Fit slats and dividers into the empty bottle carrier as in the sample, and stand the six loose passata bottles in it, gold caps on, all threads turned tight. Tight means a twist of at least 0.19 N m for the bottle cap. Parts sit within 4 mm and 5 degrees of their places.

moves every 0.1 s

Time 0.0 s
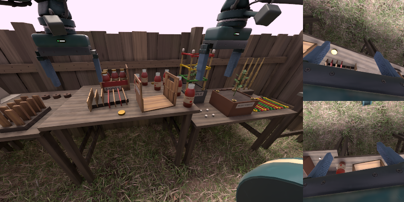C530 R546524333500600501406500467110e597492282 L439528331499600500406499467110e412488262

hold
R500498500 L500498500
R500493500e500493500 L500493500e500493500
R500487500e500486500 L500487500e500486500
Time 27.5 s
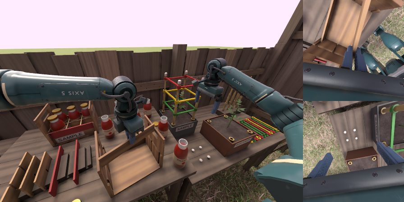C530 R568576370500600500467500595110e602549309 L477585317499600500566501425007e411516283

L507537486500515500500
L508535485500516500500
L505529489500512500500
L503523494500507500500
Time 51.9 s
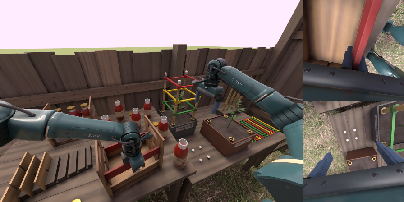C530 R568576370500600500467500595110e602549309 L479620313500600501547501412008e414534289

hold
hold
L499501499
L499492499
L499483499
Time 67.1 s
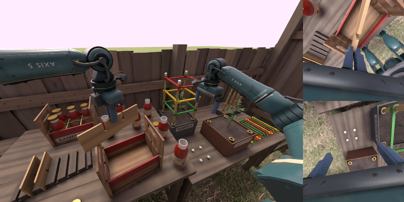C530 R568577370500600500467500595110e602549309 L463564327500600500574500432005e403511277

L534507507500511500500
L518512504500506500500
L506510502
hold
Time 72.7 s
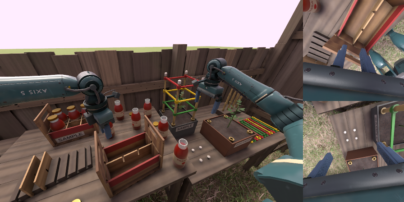C530 R568576370500600500467500595110e602549309 L448580324500600501576501435032e394519274

L447495490499474500503
L446499490500474501500
L445500490500474501500
L446500489499474500500
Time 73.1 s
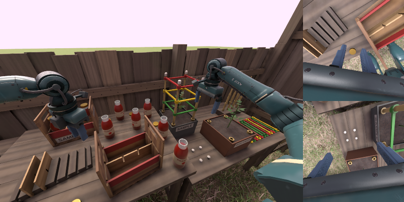C530 R568576370500600500467500595110e602549309 L424579320500600501595501469035e381518261

L446500489499474500505
L446501490500474501500e481502470
L446501490500473501500e484502471
L446500490500473500500e486505473
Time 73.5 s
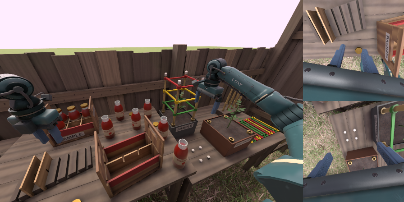C530 R568577370500600500467500595110e602549309 L401580316499600500600500509040e373520248

L446501490500474500505e488506475
L447505490500475500500
L451512490500476501500
L463526492499482501500
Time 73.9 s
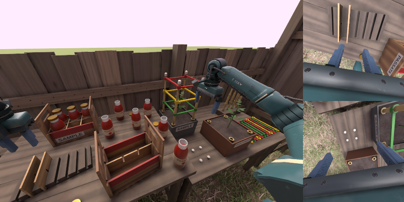C530 R568577370500600500467500595110e603549309 L379583312499600500590500544045e368524238

L477538496499489500500
L489537498500495500500
L497526500
L501513500
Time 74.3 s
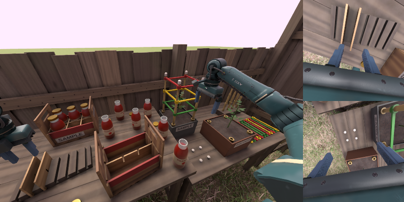C530 R568577370500600500467500595110e603549309 L375597311500600500587500550045e366529237

L501504500
hold
hold
L500510500500499500493
L500523500500499500481
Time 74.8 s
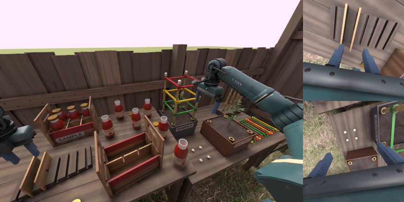C530 R568577370500600500467500595110e602549309 L375598311499600500587500550043e366530237

L500534499500500500500
L500538499e500510505
L500535499e501509508
L500530500
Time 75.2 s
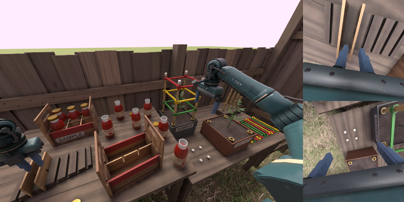C530 R568577370500600500467500595110e603549309 L375614311500600500587500550026e366535240

L500525500
L500521500
L500512500
hold
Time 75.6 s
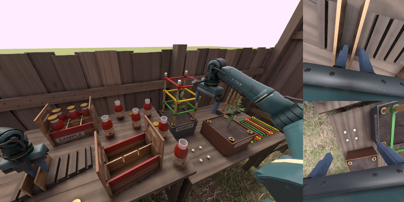C530 R568577370500600500467500595110e603549309 L375622311500600500587500550026e366538242

hold
L500499500500500500473
hold
hold
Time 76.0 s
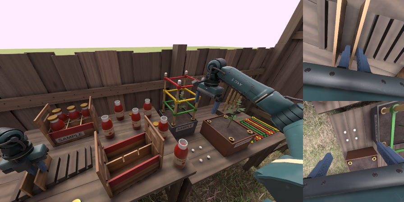C530 R568577370500600500467500595110e602549309 L375622311500600500587500550012e366538242

L500500500
hold
hold
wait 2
L500489500
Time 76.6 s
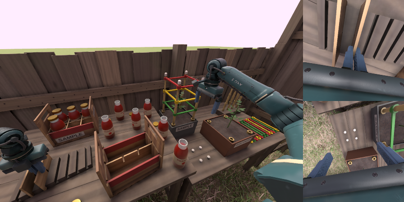C530 R568577370500600500467500595110e602549309 L375622311500600500587500550005e366538242

L500476500
L500461500
L500452500
L500446501e501480492
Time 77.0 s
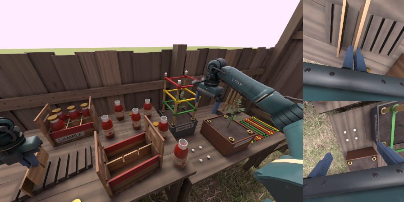C530 R568577370500600500467500595110e603549309 L375607311499600500587500550005e366533238

L501445501e502479493
L502444501e503480495
L504445501
L511447502
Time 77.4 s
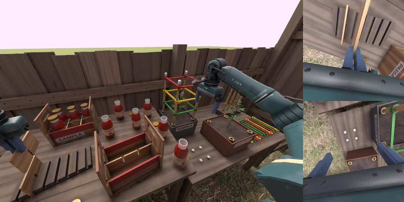C530 R568577370500600500467500595110e602549309 L376583311499600500587500550005e367525236

L520450504
L532458506
L541468508500501500500
L549480509e513482517
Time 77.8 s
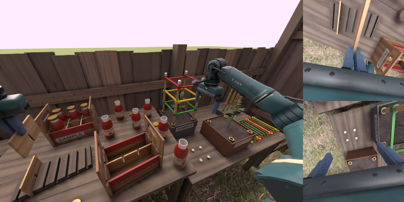C530 R568577370500600500467500595110e602549309 L389565313499600500587501550005e371517240

L553490509e515483520
L554496509
L555499510500501499500
L555500510
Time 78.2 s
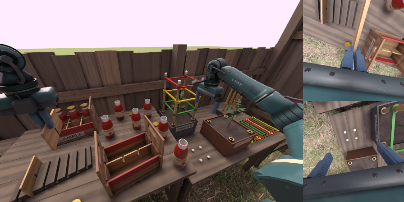C530 R568577370500600500467500595110e602549309 L412562317499600500587501549005e378511250

L555500510500501500500
L554499510
L555499510e529489527
L555500510500501499500e532489526
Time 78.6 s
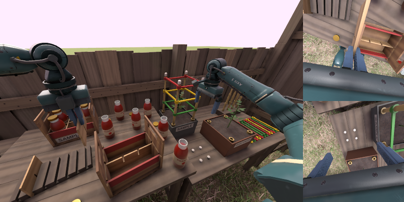C530 R568577370500600500467500595110e602549309 L436562321499600500588501548005e389507262

L554500509
L555500509
L555503509
L553509510501501500500
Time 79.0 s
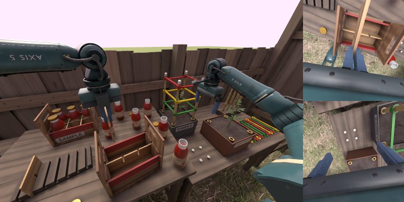C530 R568577370500600500467500595110e602549309 L459563325499600499588501547005e405504273

L550517509
L543529508
L534539506500500499500
L522546504
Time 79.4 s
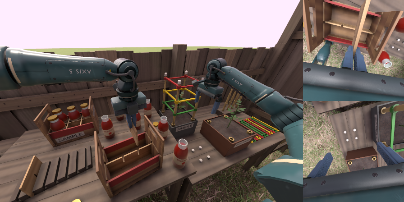C530 R568577370500600500467500595110e602549309 L478575328499600500589501547005e419509283

L512547502
L505539501
L502527500
L500514500
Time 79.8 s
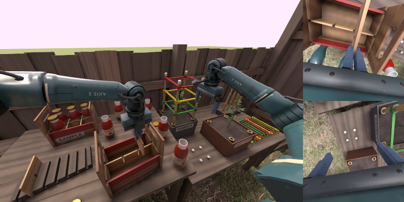C530 R568577370500600500467500595110e602549309 L482591328500600500589500546005e422517287

hold
hold
hold
hold
L500509500
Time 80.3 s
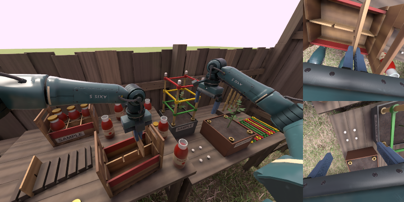C530 R568577370500600500467500595110e602549309 L482593329500600500589500546005e422518287

L499518499
L500521499
L500518500
L500517500
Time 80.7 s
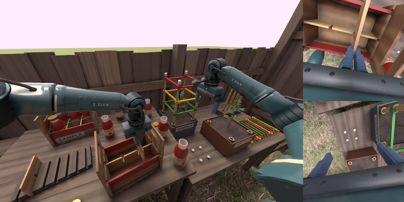C530 R568577370500600500467500595110e602549309 L481601328500600500589500546005e422521288

L500517500e504506503
L500519500
L500522500
L500524500
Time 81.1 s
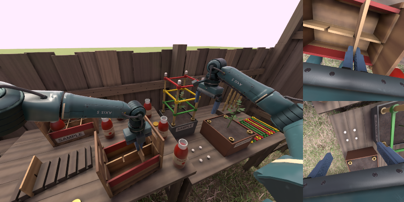C530 R568577370500600500467500595110e602549309 L482610328500600500589500546005e423525290

L500525500
L500525499
L500524499
L500520500
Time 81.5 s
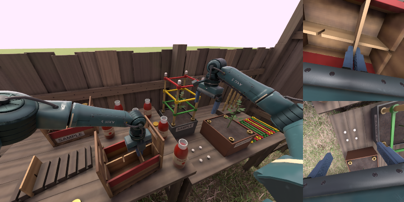C530 R568577370500600500467500595110e602549309 L482620328500600500589500546005e424531291

L500514500
L500507500
hold
hold
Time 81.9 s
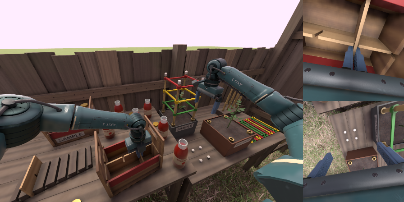C530 R568577370500600500467500595110e602549309 L482623328500600500589500546005e425533292

L500503500499500500521
hold
hold
hold
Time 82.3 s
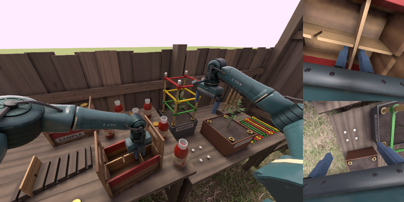C530 R568577370500600500467500595110e602549309 L482623328500600499589500546026e425534292

L500497500
L500488500
L500476500
L500462500
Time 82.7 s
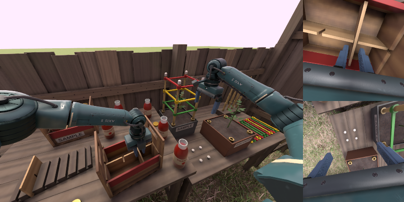C530 R568577370500600500467500595110e602549309 L482616328500600499589500546026e424531291

L499451500
L499446500
L497446499
L487449498
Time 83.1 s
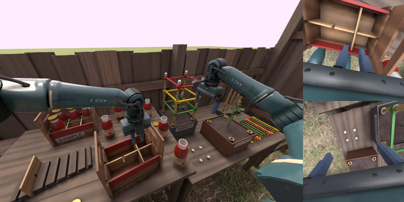C530 R568577370500600500467500595110e602549309 L480593328500600500589500546026e421519288

L477454496500500500503
L464466493
L454478491e464485477
L448489490
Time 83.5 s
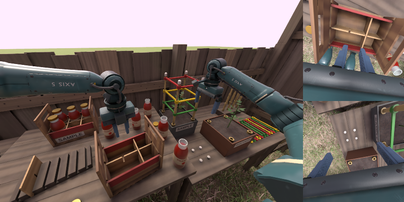C530 R568577370500600500467500595110e603549309 L464580325500600500588500547029e409511279

L446496489500499501504
L446501488
L446501489
L446500489
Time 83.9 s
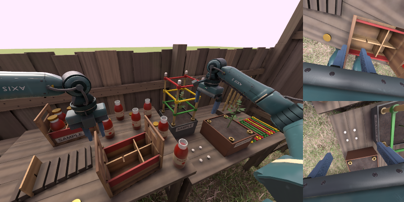C530 R568576370500600500467500595110e602549309 L440580320499600500588500547033e391511267

L446500489500499500504
L446501489
L446501489e475506469
L446500489e479506470
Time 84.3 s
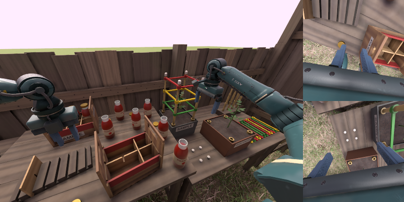C530 R568577370500600500467500595110e603549309 L417580316500600500588500548037e378514254

L446500489500499501504e481508470
L446500489e483510471
L446500489e485510473
L446500489e487510475
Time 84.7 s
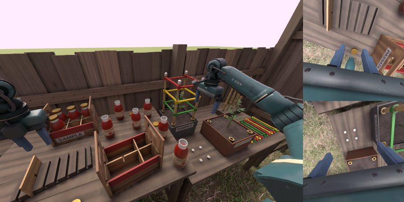C530 R568577370500600500467500595110e602549309 L393580311500600500587500549041e370518241

L446501489500499500505e490510478
L447506490
L450513490
L461527492
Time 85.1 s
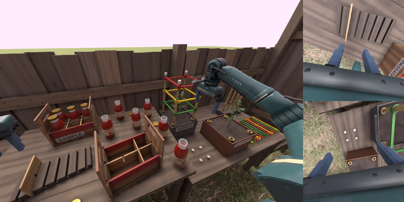C530 R568576370500600500467500595110e602549309 L371583307500600500587500549046e366523232

L474537495500499501500
L487535497
L495526499
L500514500
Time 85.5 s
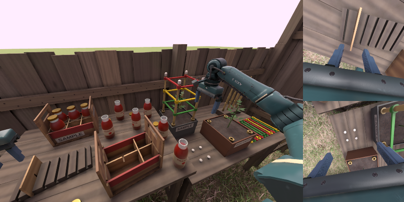C530 R568576370500600500467500595110e602549309 L366597306500600500587500550046e365529231

hold
hold
hold
hold
L500510500500500500493
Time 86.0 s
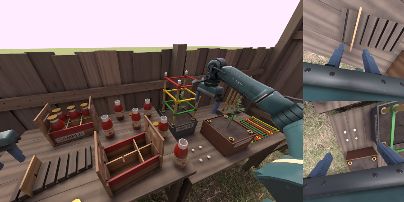C530 R568576370500600500467500595110e602549309 L366597306499600500587500550046e365529231

L500522500500500500481
L500533500
L500536500500500500489
L500535499
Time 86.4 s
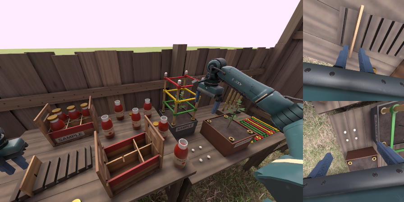C530 R568576370500600500467500595110e602549309 L366609306499600500587501550026e365533233

L500530499
L500525500
L499520500
L500512500
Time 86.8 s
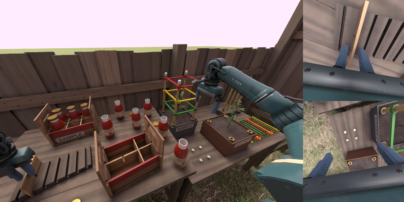C530 R568576370500600500467500595110e602549309 L366621306499600500587500550026e365537236

L500504500
hold
L500499500500500500474
hold
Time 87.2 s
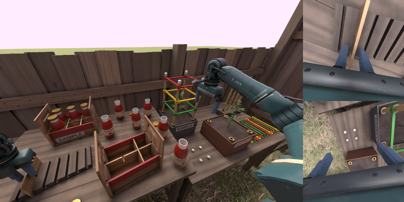C530 R568576370500600500467500595110e602549309 L366622306499600500587501550023e365538236

hold
hold
hold
hold
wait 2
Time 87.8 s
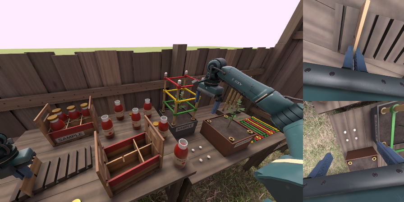C530 R568576370500600500467500595110e602549309 L366622306499600500587500550005e365538236

L500488500
L500475500
L500461500
L500452500
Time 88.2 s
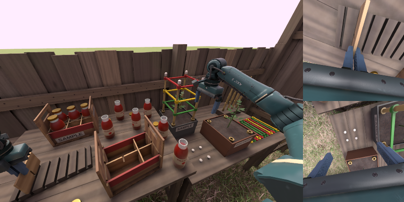C530 R568576370500600500467500595110e602549309 L366612306499600500587501550005e364535233

L500446501
L501444501
L502444501
L505445501
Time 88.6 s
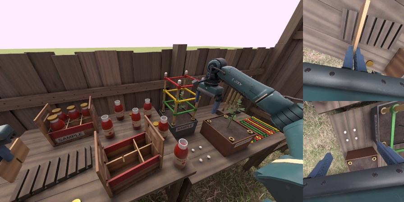C530 R568576370500600500467500595110e602549309 L367588306499600500587501550005e365529230

L513446502e505479502
L522451503e507477506
L534460506500501500500
L544470507
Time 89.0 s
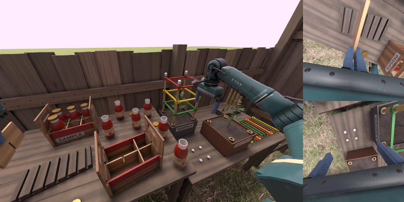C530 R568577370500600500467500595110e602549309 L376568307499600500587501550005e367520232

L551481508500501500500
L554491508
L555497509
L556499509500501499500e514486523
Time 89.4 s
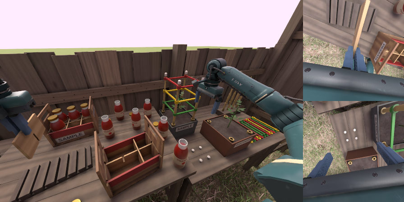C530 R568577370500600500467500595110e602549309 L399562310498600500587501549005e372515240

L557500509e517485525
L556500508e519487526
L556500508500501500500e522488528
L555500508e525488529
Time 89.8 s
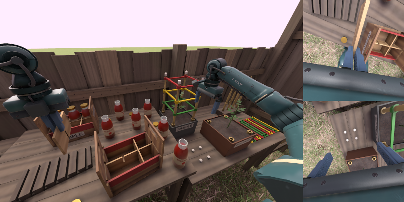C530 R568577370500600500467500595110e603549309 L423562314499600500588501548005e380509252

L555500509
L555502509500501499500
L554508508
L552516507
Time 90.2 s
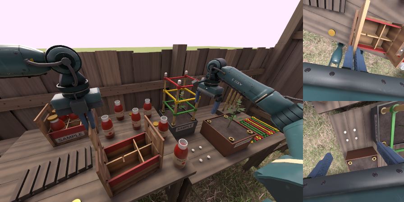C530 R568577370500600500467500595110e602549309 L447564317499600500588501547005e393505265

L545528507
L536539506
L523547503
L513548502e510516515
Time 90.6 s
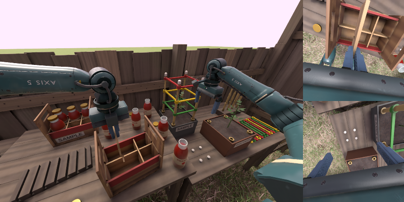C530 R568577370500600500467500595110e602549309 L463580319499600500588501547005e403510276

L505539501501501500500
L501527500
L500514499
hold
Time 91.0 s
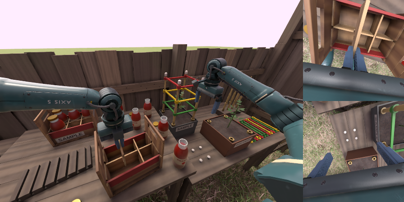C530 R568576370500600500467500595110e602549309 L464592319499600500589501546005e405515279

hold
hold
L500509500499500499500
L500518500
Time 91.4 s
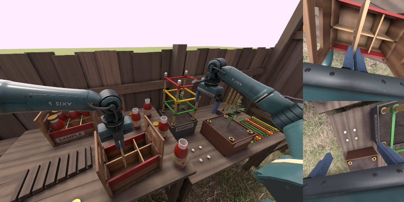C530 R568576370500600500467500595110e602549309 L464595319500600499589500546005e404515279

L500521500
L500518500
L500516499
L500516500
